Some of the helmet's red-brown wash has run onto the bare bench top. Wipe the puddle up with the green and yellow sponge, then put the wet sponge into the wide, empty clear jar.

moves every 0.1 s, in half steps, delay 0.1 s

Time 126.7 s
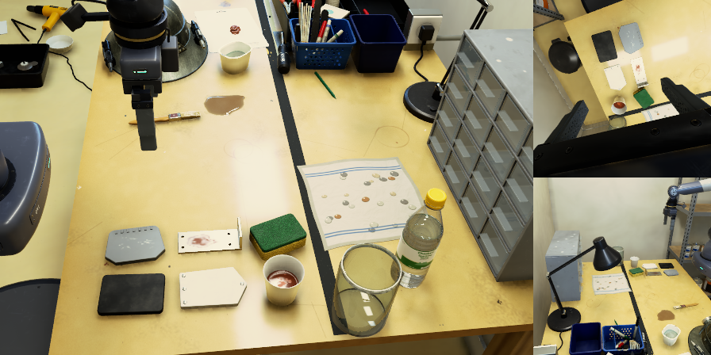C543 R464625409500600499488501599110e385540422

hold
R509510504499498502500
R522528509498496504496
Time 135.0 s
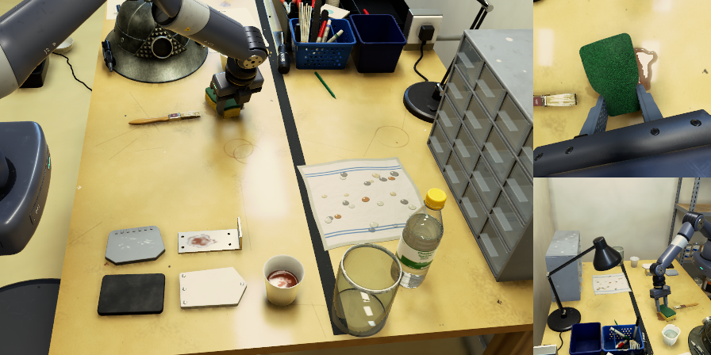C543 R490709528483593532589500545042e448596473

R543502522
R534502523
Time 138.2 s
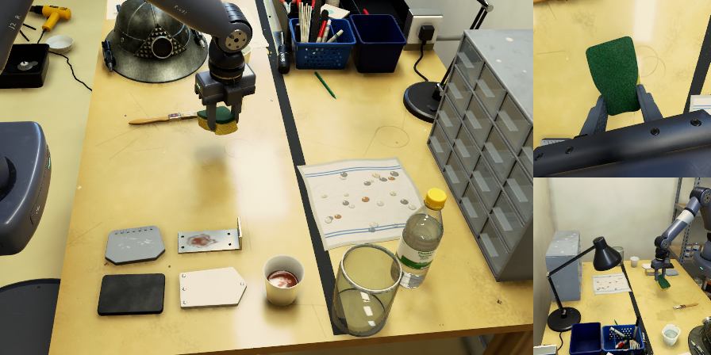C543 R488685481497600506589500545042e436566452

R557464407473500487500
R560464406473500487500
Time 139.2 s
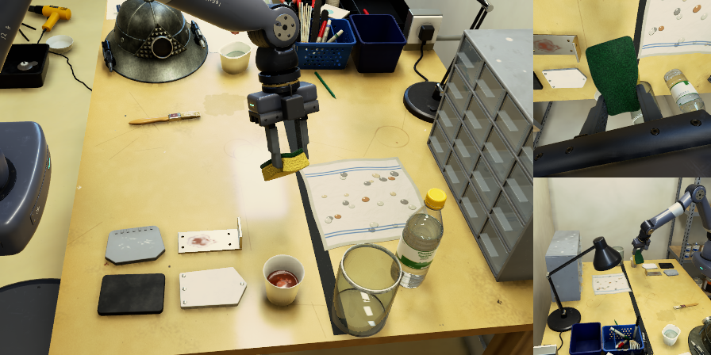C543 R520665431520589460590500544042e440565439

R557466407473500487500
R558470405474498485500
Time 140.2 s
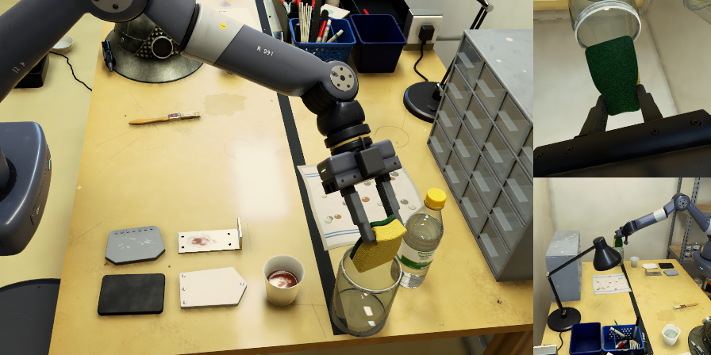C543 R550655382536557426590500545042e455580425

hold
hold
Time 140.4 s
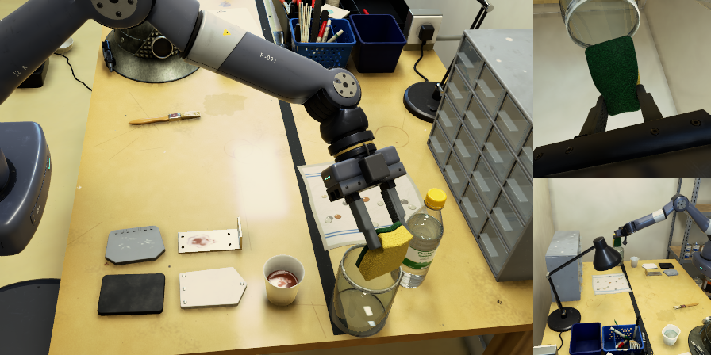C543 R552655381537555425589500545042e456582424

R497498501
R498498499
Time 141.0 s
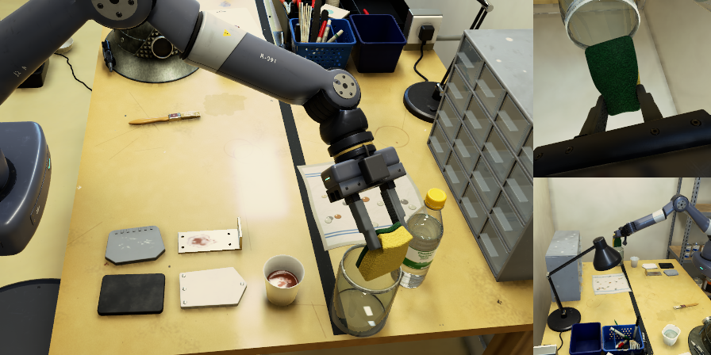C543 R552656381537555425589500545042e456582424

R493542506
R493546508
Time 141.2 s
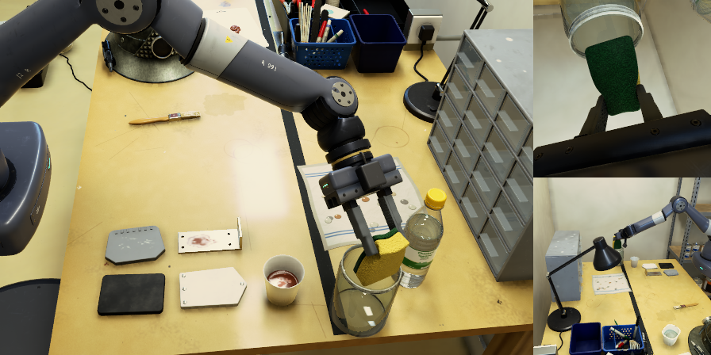C543 R551661382537554425589500545042e457584425

R495548507
R495544507
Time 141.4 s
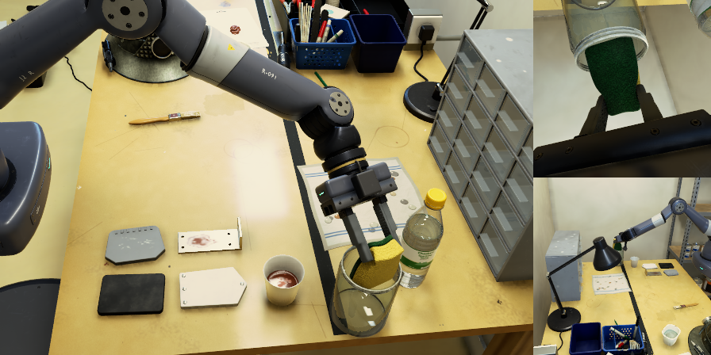C543 R551666383538554425589500545042e458586425

R496538505
R497526503500500500530
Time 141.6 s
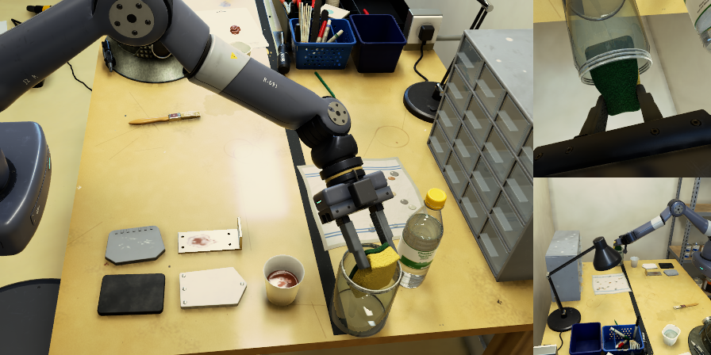C543 R551671383538554425589500545042e460589426

R497514501
hold
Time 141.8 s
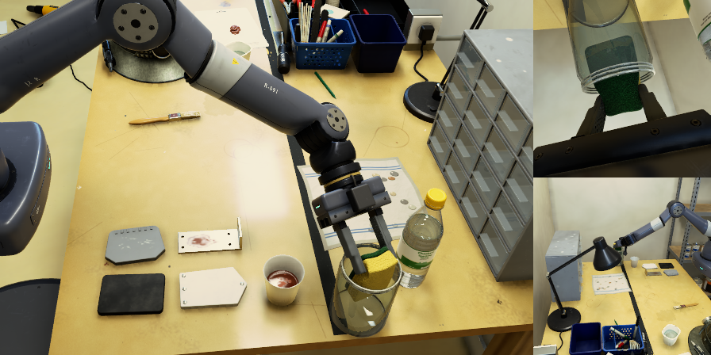C543 R550674384537554425589500545053e461590426

hold
hold
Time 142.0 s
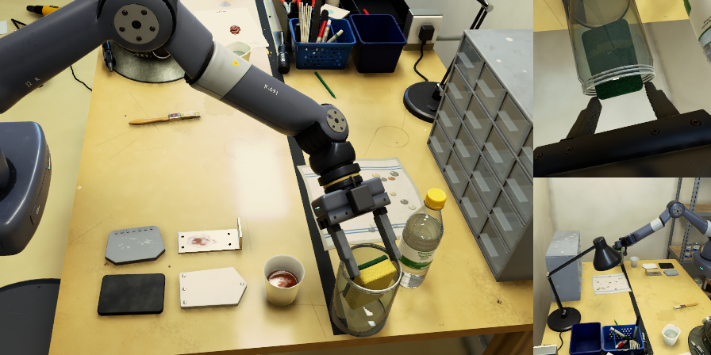C543 R550674384538554425589500545071e461591426

hold
hold
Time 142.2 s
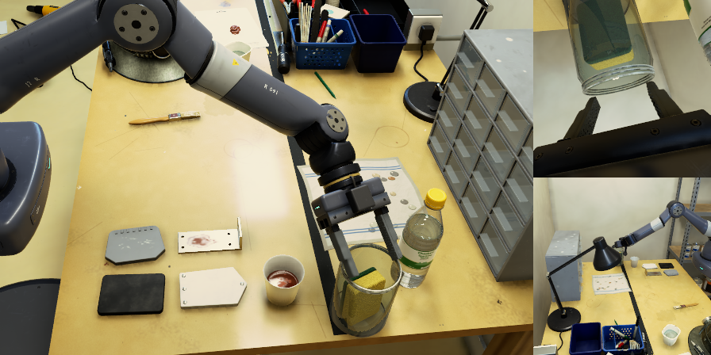C543 R550674384537554425589500545072e461591426

hold
R493480508500500500512
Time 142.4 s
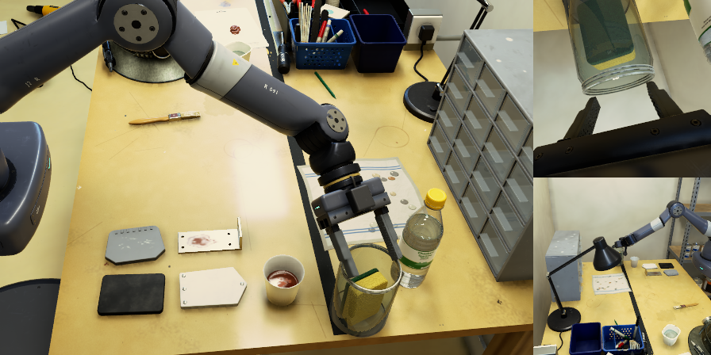C543 R550674384537554425589500545072e461591426

R487456521500500500530
R483432532
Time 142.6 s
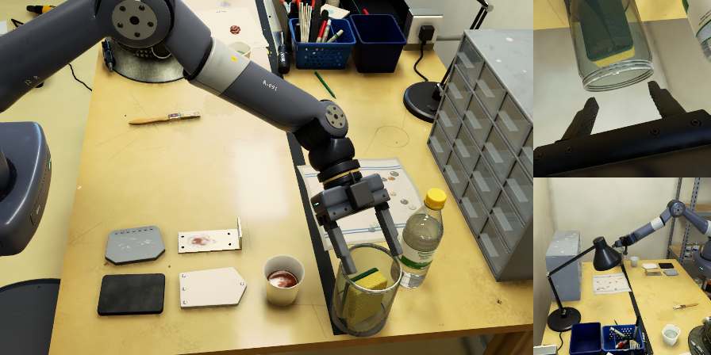C543 R550671385537554425589500545080e460590427

R478420538500500500525
R481432531
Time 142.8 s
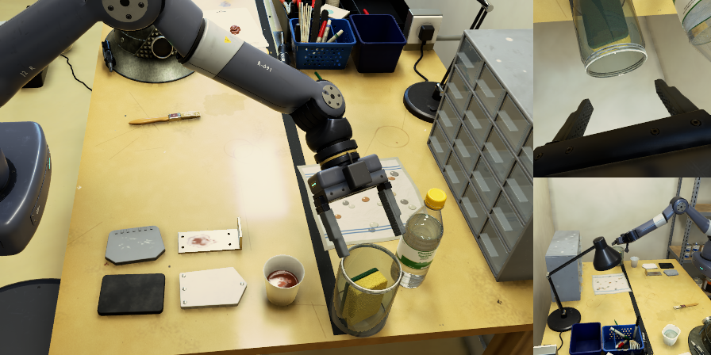C543 R548663389538554425589500545098e457584428

R486452523
R494476510
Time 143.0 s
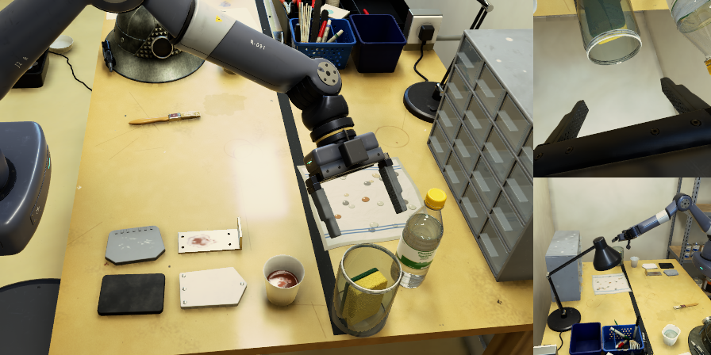C543 R546657392538554425589500545110e454579430

hold
hold
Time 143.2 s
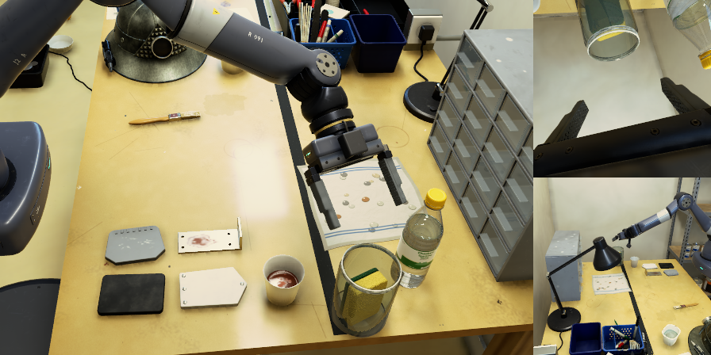C543 R546655393537554425589500545110e453577431

hold
hold
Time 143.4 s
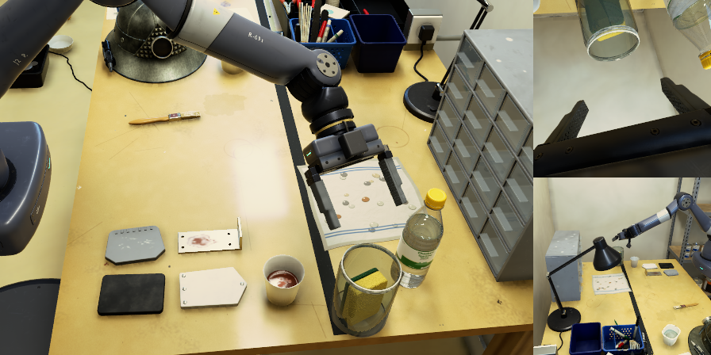C543 R546655393537554425589500545110e453577431

hold
hold
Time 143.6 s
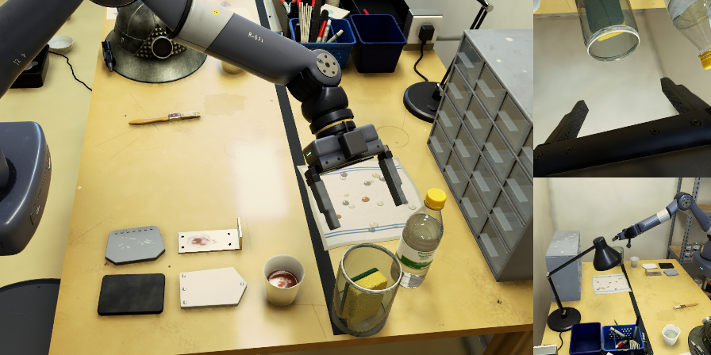C543 R546655393537554425589500545110e453577431

hold
hold
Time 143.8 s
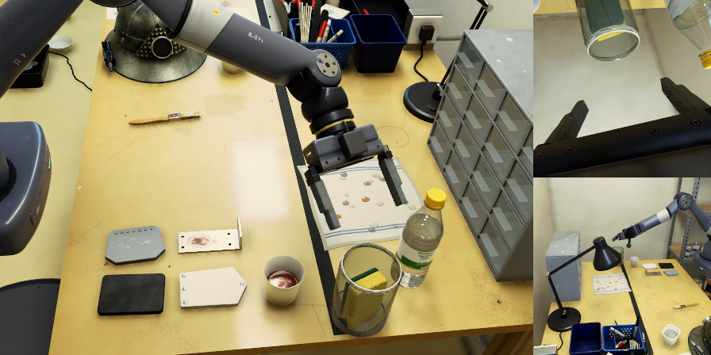C543 R546655393537554425589500545110e453577431

hold
hold
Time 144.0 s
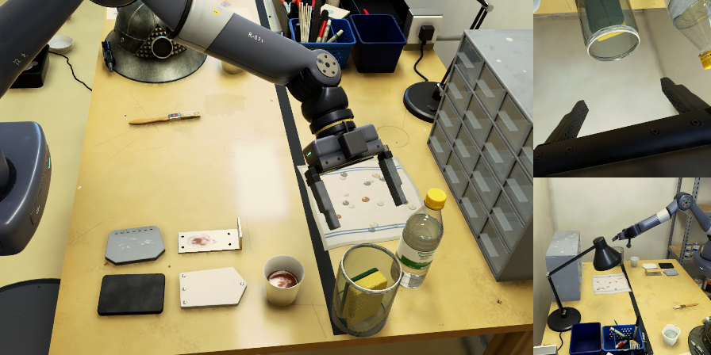C543 R546655393537554425589500545110e453577431

hold
hold
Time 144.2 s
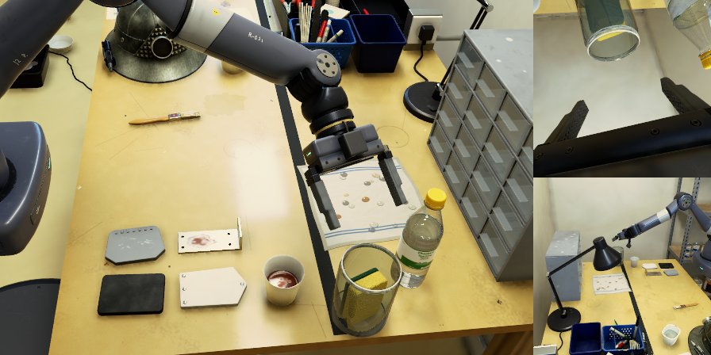C543 R546655393537554425589500545110e453577431

hold
hold
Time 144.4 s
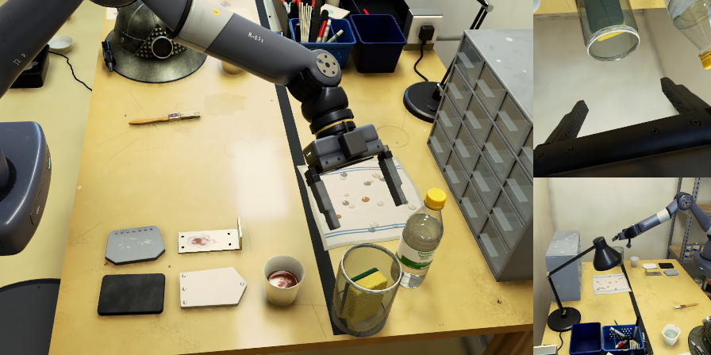C543 R546655393537554425589500545110e453577431

done
